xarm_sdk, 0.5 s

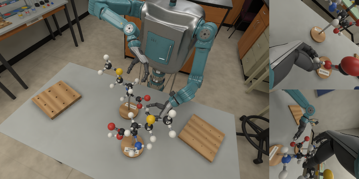R 482 61 277, 56 4 -83, 10 99 12, 88, tips 15 -5 124, 24 98 126, 6 98 125. L 513 183 99, 23 -90 -36, -62 -43 66, 23, tips 15 -27 125, 24 -64 126, 7 -65 126. Base. Camera 918 338 779, -54 -35 -77, -59 81 5
right.set_servo_cartesian([481.7, 61.4, 276.8, 172.0, 33.0, 170.0])
right.set_gripper_position(779)
right.move_thumb(15.2, -4.7, 124.4)
right.move_index(23.7, 98.3, 125.7)
right.move_middle(6.5, 98.2, 125.3)
left.set_servo_cartesian([512.5, 182.6, 99.3, 119.0, -41.3, -5.6])
left.set_gripper_position(203)
left.move_thumb(15.4, -26.7, 124.7)
left.move_index(23.9, -64.3, 125.6)
left.move_middle(6.7, -65.0, 125.8)
base.move(0.0, 0.0, 0.0)

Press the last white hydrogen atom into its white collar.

right.set_servo_cartesian([460.2, 119.1, 201.8, 182.6, 41.5, 188.3])
right.set_gripper_position(780)
right.move_thumb(15.2, -4.1, 124.0)
right.move_index(23.6, 98.2, 125.7)
right.move_middle(6.6, 98.4, 125.3)
left.set_servo_cartesian([509.2, 193.8, 103.3, 119.0, -41.3, -5.5])
left.set_gripper_position(312)
left.move_thumb(15.3, -21.8, 124.7)
left.move_index(23.9, -71.3, 125.7)
left.move_middle(6.7, -72.0, 125.8)
base.move(0.0, -0.1, 0.0)
